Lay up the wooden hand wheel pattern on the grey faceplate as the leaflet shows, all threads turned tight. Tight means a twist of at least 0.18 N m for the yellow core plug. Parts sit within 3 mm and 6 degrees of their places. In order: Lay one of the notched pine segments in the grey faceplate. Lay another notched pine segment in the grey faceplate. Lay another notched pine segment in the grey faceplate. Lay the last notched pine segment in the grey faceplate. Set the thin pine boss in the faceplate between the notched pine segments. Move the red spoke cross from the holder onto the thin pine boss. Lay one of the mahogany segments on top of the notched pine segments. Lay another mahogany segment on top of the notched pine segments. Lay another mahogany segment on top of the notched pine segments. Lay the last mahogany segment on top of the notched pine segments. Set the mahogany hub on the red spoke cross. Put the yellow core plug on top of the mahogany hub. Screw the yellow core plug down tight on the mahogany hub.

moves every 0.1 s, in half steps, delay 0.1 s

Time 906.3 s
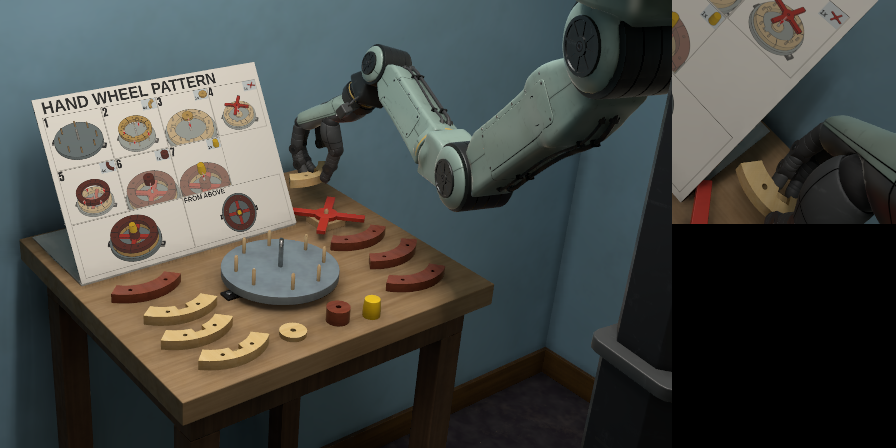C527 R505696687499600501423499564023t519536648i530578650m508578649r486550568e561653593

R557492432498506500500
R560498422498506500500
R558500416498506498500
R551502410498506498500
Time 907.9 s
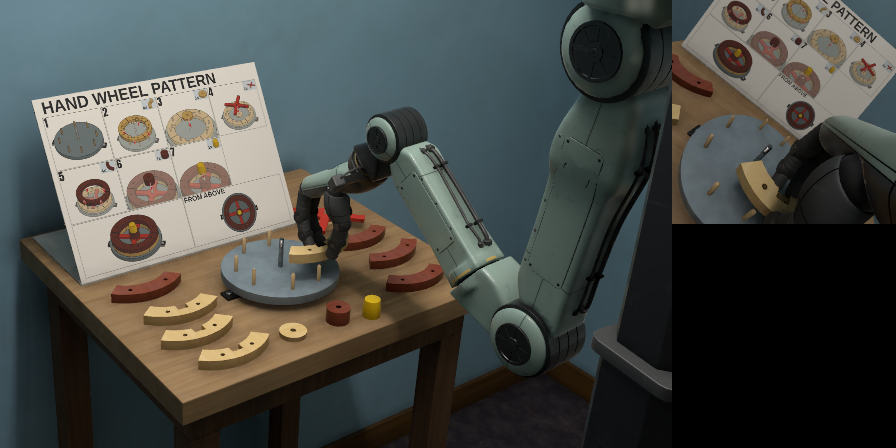C527 R506694610500600501438500578023t519536648i530578650m508578649r486552568e578682535

R478500462
R488500481498500502500
hold
hold
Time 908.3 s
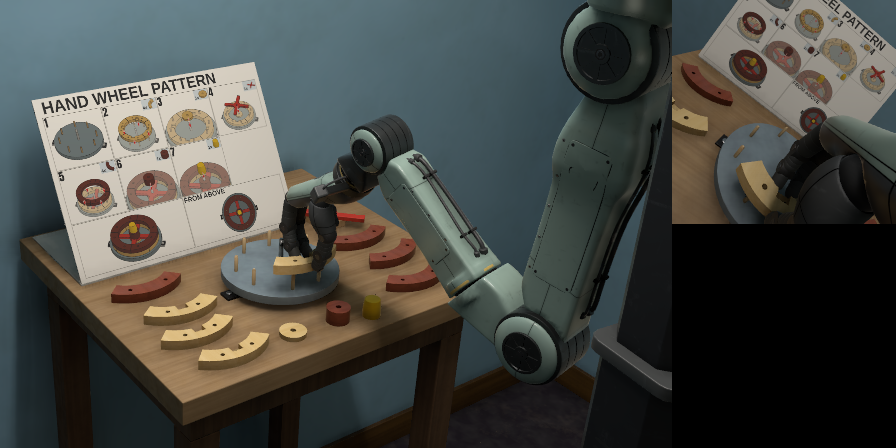C527 R502694602500600500439500579023t519536648i530578650m508578649r486552568e579682532

hold
R500502500
R498504498500502502500
R498508498
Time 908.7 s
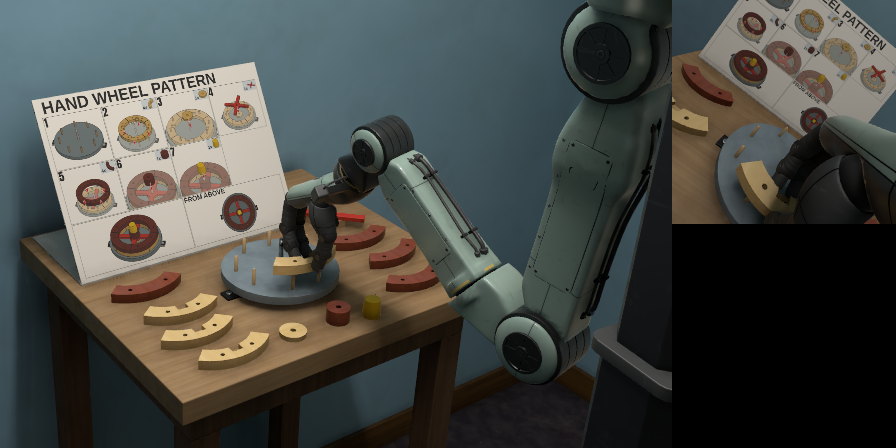C527 R502695602499600500439500579023t519536648i530578650m508578649r486552568e579682532

R500512500
R500516500
R500520500
R500520500
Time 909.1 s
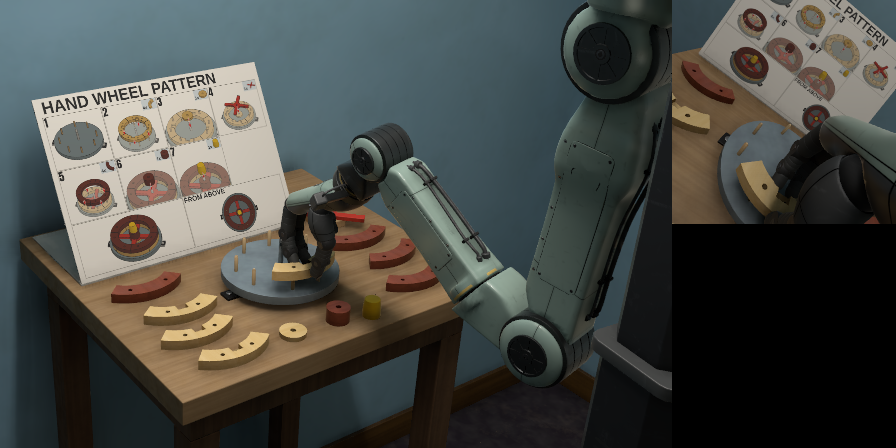C527 R502698602499600500440499580023t519536648i530578650m508578649r486552568e580682531

R500520500
R502520500
R500516500
R500512500
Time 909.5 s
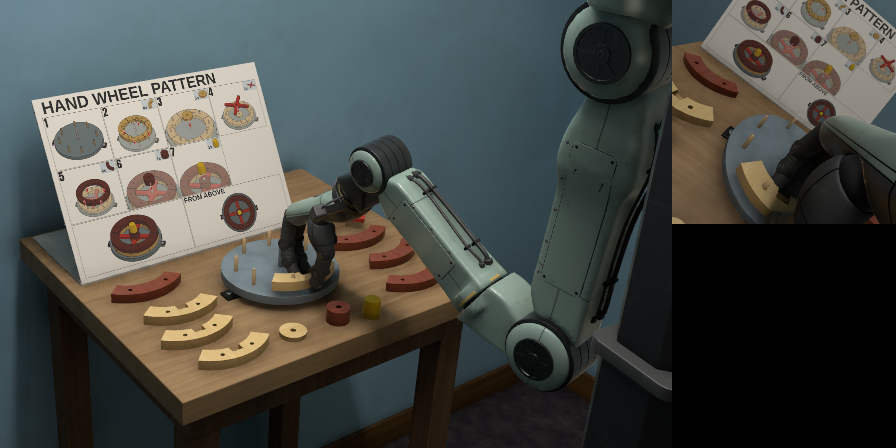C527 R502702602499600500440499580023t519536648i530578650m508578649r486552568e582683529

R500506500
R500502500
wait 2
Rt501515496i499492498m500493498
R500500500t500501500i500499500m500499500
Rt500499500i500501500m500501500
hold
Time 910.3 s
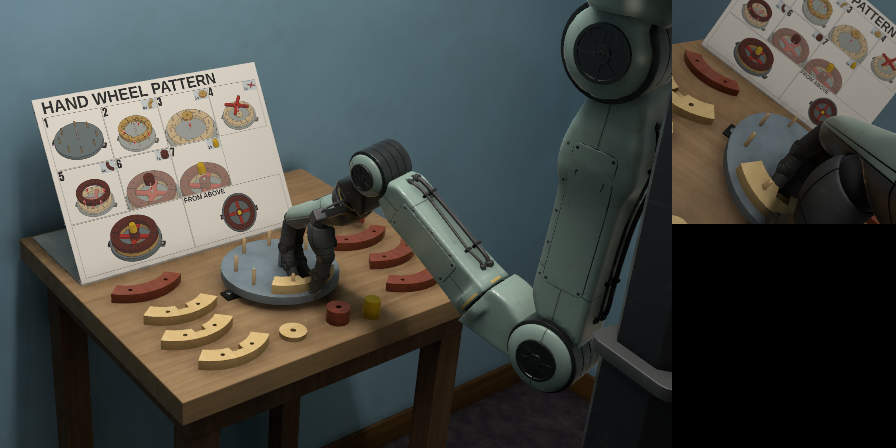C527 R502703602499600500440499580026t519534649i531579650m508579650r486552568e583683528

Rt500500499i500501500m500501500
Rt500500499i500501500m500501500
Rt500495500i500505500m500505500r500500501
Rt500494501i500506500m500506500r500498505
Ri500504500m500504500r500497508
Rt501498500i500501500m500501500r500497508
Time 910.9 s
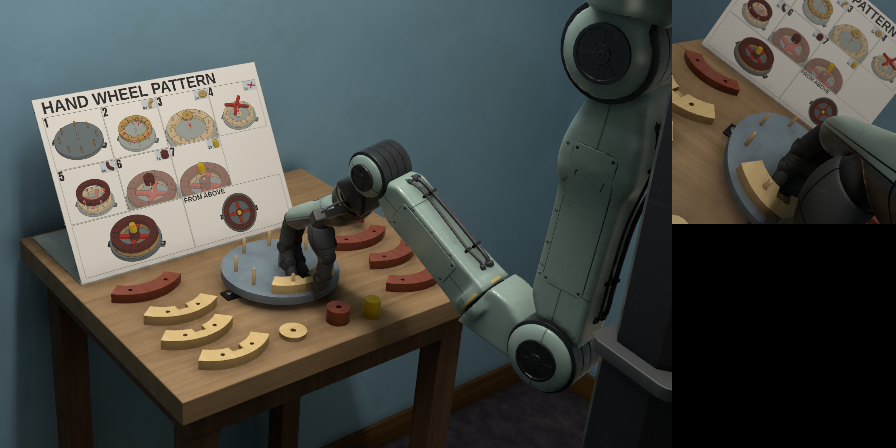C527 R502703602499600500440499580035t519530648i531584650m508584650r486551569e583683528

R500498500r500499506
R500490500r500500504
R498480498
R489470491500500498500
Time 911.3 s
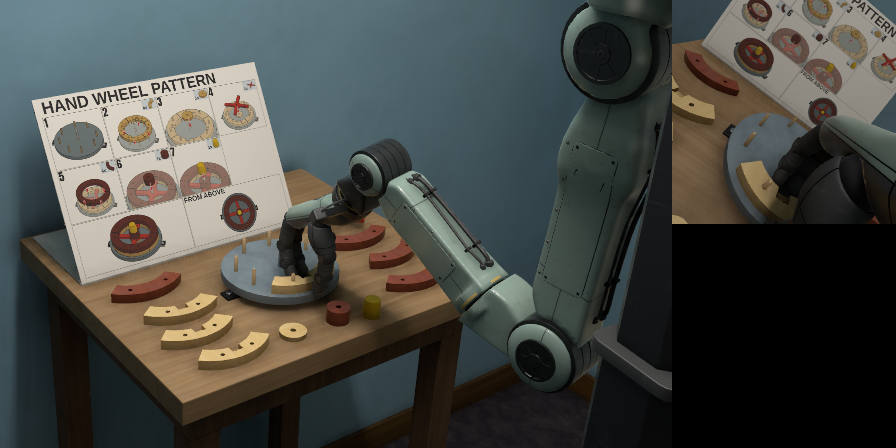C527 R502703602499600500440499580038t520528648i531585650m508585650r487549578e582683529

R476468482
R458478466
R441490452
R432498441
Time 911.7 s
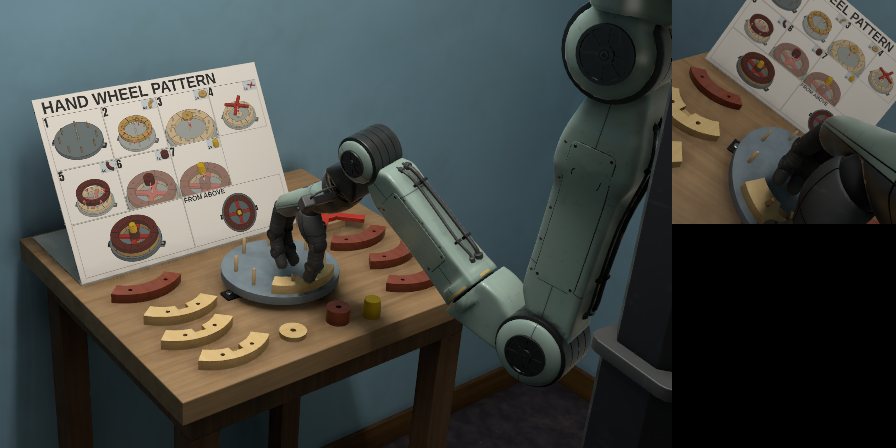C527 R497697597500600500440499580038t520528648i531585650m508585650r486549579e578682531

R425500437
R423500437
R425500437
R427502439498498500500
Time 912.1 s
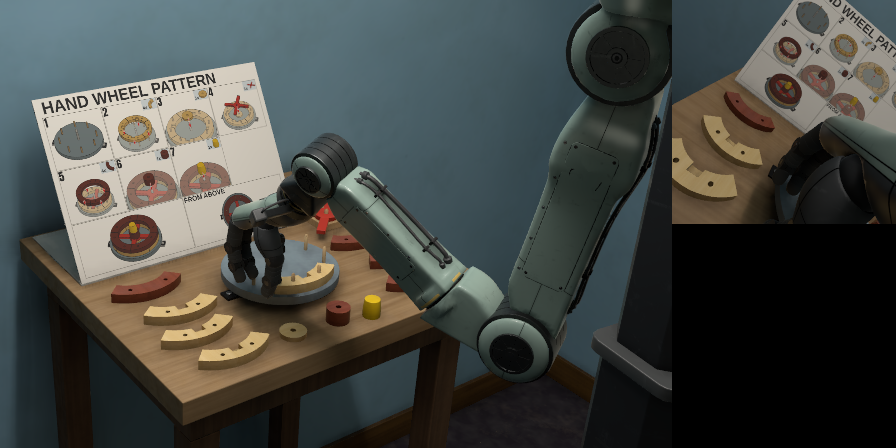C527 R481696584500600501440499580038t520528648i531585650m508585650r486549579e571681532

R434506444
R449518455
R465528469
R482526486
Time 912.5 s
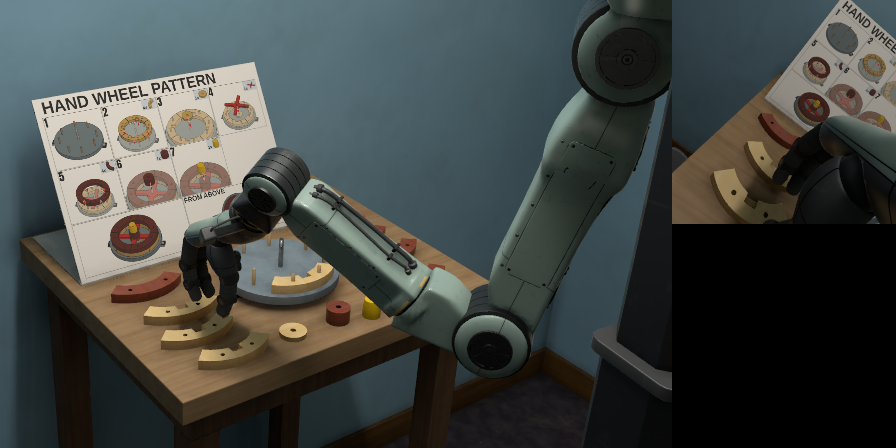C527 R466698571501600500439500579038t520528648i531585650m508585650r486549579e562680531

R494518497
R500510500
hold
R500500500
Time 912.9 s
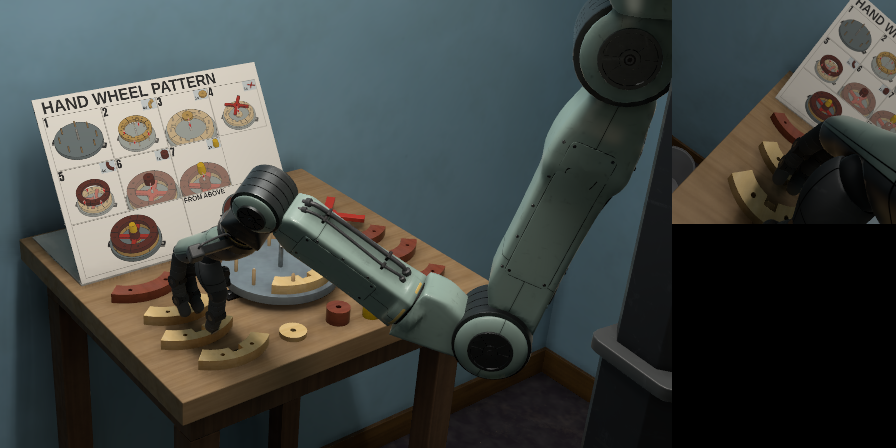C527 R464703569500600500439500579038t520528648i531585650m508585650r486549579e562680531

hold
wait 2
Re504494500
R500502500e506488499
R500502500e508482497
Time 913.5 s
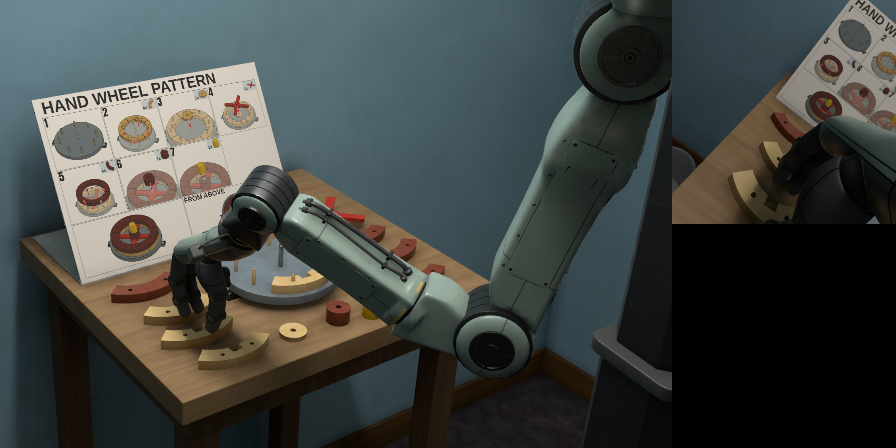C527 R464703569500600500439500579038t520528648i531585650m508585650r486549579e563679531

Re510480497
Re510476497
Re512472497
Re512468497
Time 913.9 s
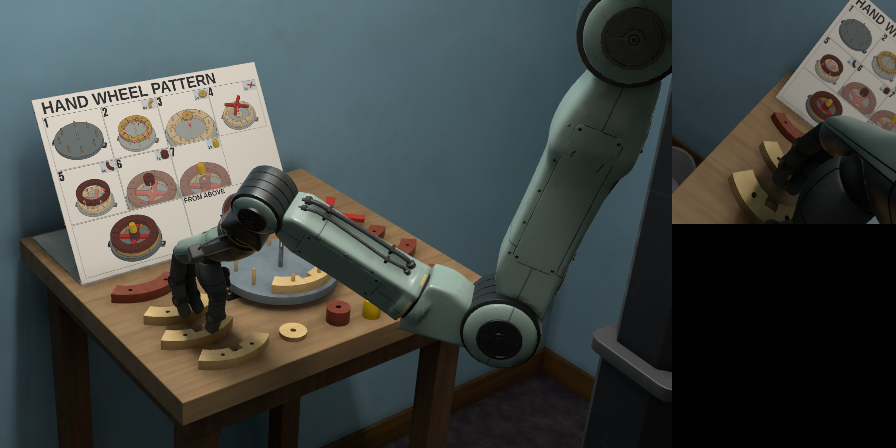C527 R464703569500600500439500579038t520528648i531585650m508585650r486549579e565675530

Re512466497
Re512464497
Re512462497
Re510462497
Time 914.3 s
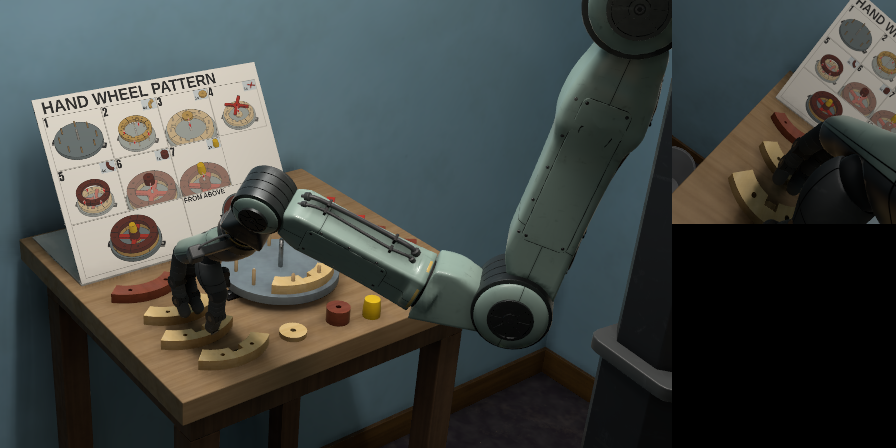C527 R464703570500600500439500579038t520528648i531585650m508585650r486549579e567667530

Re510462497
Re508462497
Re508462497
Re506462499
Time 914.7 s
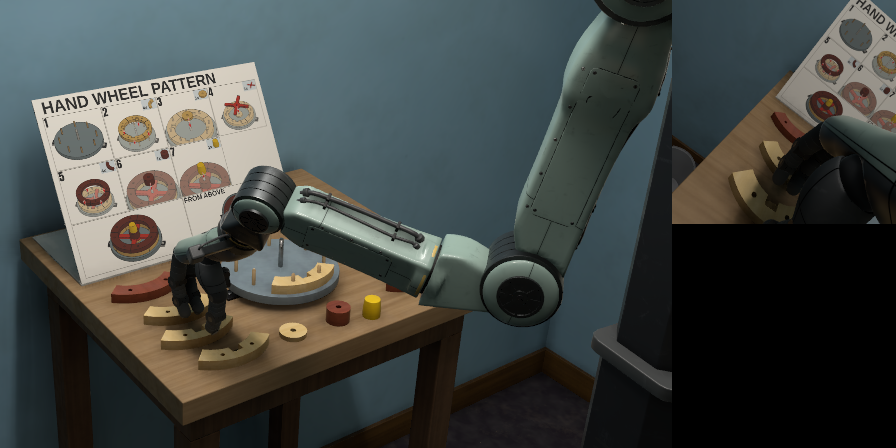C527 R464703569500600500439500579038t520528648i531585650m508585650r486549579e569659529

Re504460500
Re504460500
Re504460500
Re502466500
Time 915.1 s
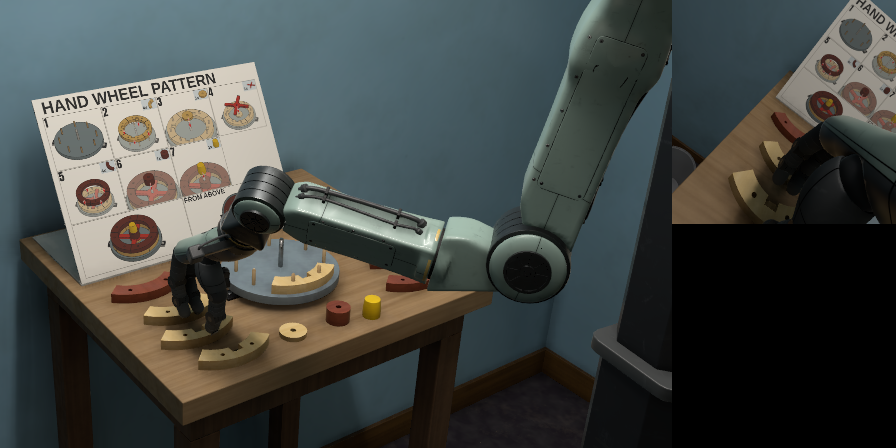C527 R464703569500600500439500579038t520528648i531585650m508585650r486549579e569650529

Re502472500
R500498500e500478500
Re500484500
hold
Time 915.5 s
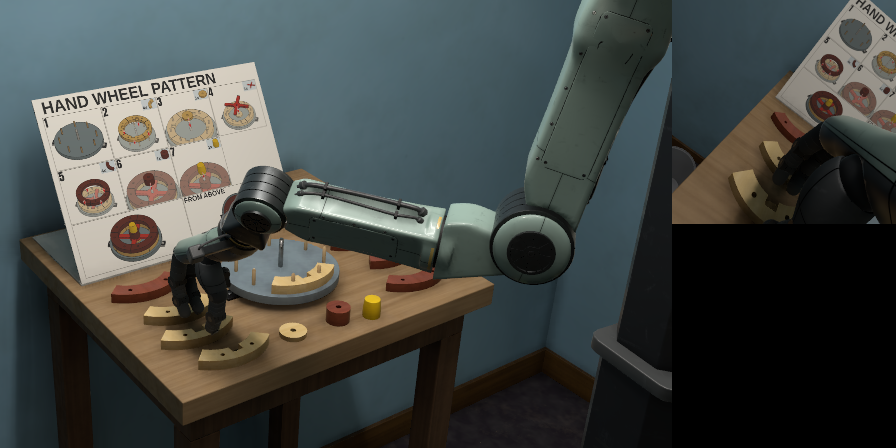C527 R464703569500600500439500579038t520528648i531585650m508585650r486549579e570643529

Re500494500
hold
hold
hold
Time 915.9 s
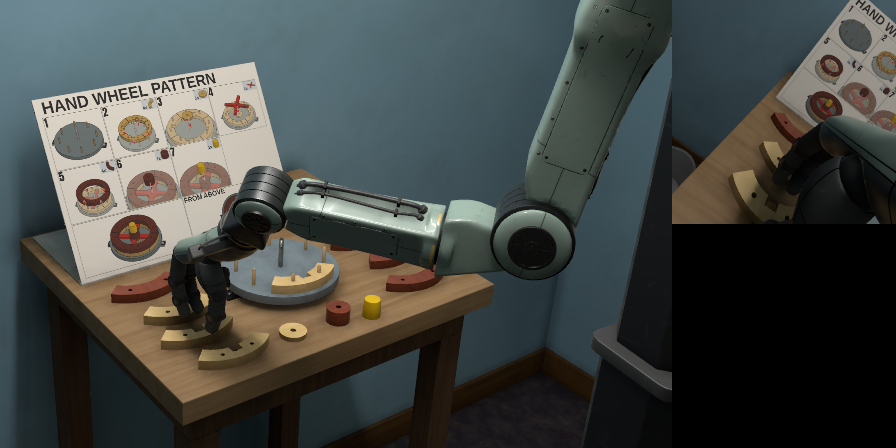C527 R464703569500600500439500579038t520528648i531585650m508585650r486549579e570642529

R502504500
R502512502
R502522502
R500528500t500501500i500498500m500498500
R500524500t500504500i500494500m500495500
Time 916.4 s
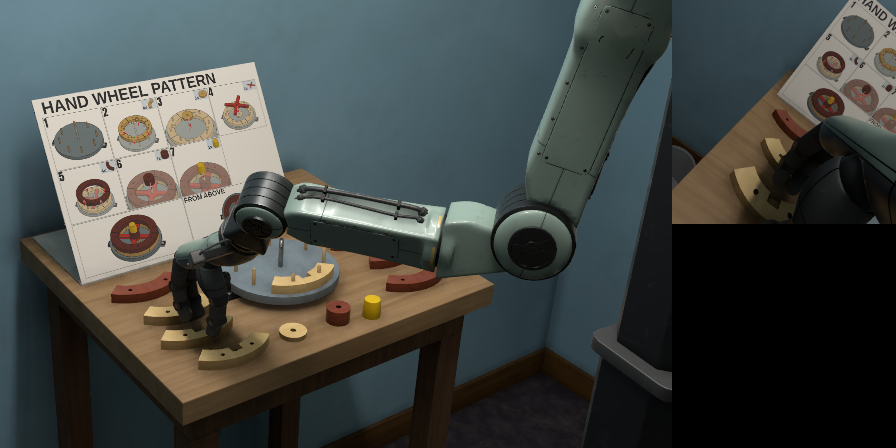C527 R464706570500600500439500579038t520528648i531585650m508585650r486549579e570642529

R500516500
Rt500503500i500494500m500495500
Rt500503500i500494500m500495500
Rt500503500i500494500m500495500
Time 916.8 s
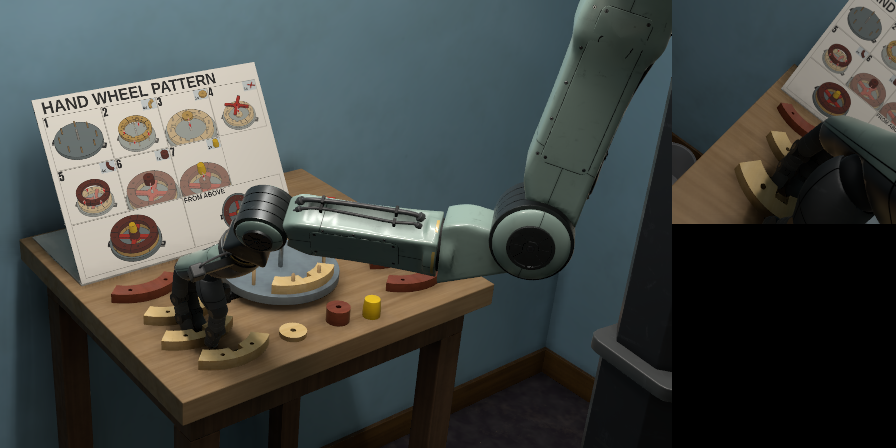C527 R464710570500600500439500579029t520531648i531579650m508580650r486549579e569642529

R500500500t500499500i500499500m500498500
Rt501511498i499495498m500496498r500500499
Rt502523494i498490496m500491496r500500496
Rt503532489i498485495m499487494
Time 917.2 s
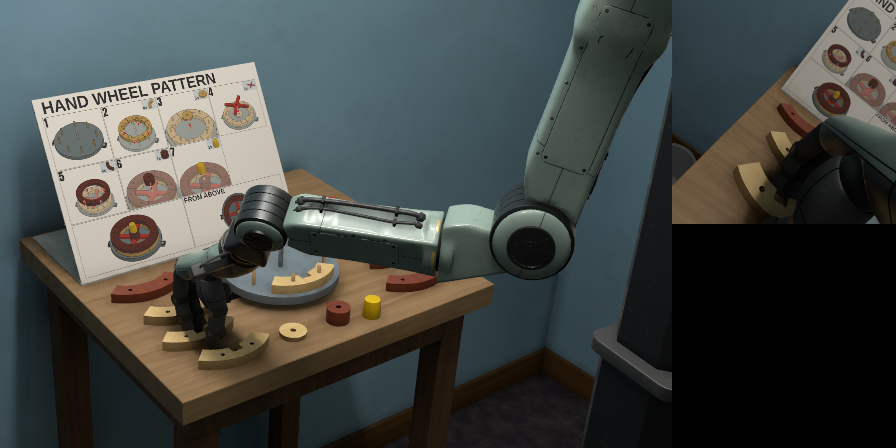C527 R464710570500600500439500579026t520531649i531576650m508577650r486549579e569642529

Ri498485495r500500496
R500498500t503530490i498483495m499485494r500500497
R500488500r500500497
R500474502i498483494r500501497
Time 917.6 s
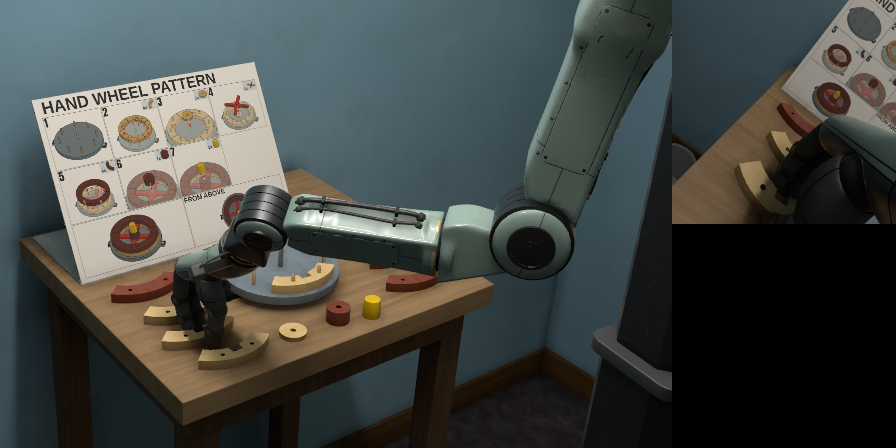C527 R464710570500600500439500579023t520534648i530576650m508577649r487549574e569642529

R505454508500494500500t503530489r500501497
R512436515500488500500
R523430528500480500500r500501497
R528432537500472500500
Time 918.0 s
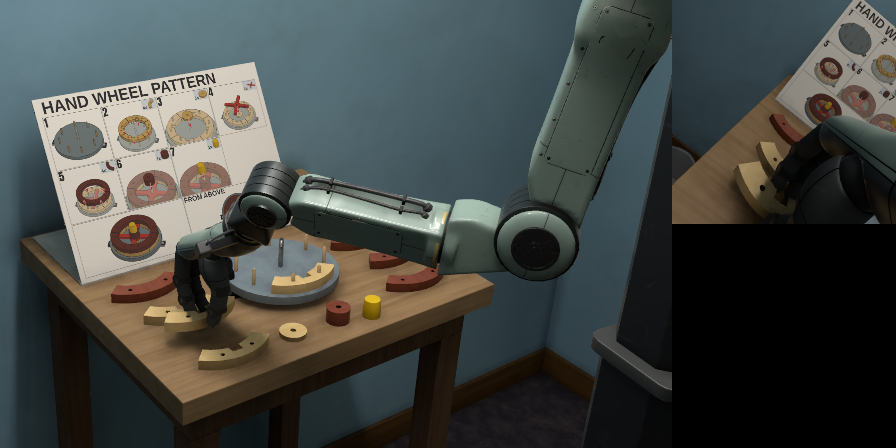C527 R465700571500600500436500576023t520534648i530575650m508576649r486550570e572642529

R531448543500466500500
R533468547500464498500r500501499
R533486547500464498500
R533496547500464500500
